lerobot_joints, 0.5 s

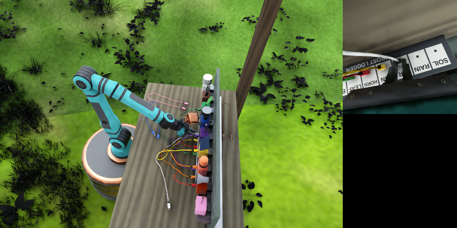R joints 2 -17 137 77 11 -76, 616 20 869, 83 15 -53, -12 99 11, 13. Base. Camera 662 -924 2198, -14 62 -77, 97 23 2
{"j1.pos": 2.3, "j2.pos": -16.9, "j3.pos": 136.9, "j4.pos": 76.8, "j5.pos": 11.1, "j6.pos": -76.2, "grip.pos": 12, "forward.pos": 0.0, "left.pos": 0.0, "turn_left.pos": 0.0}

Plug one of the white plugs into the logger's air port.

{"j1.pos": 2.4, "j2.pos": -17.1, "j3.pos": 136.9, "j4.pos": 75.8, "j5.pos": 11.3, "j6.pos": -75.3, "grip.pos": 25, "forward.pos": -0.1, "left.pos": 0.0, "turn_left.pos": 0.0}
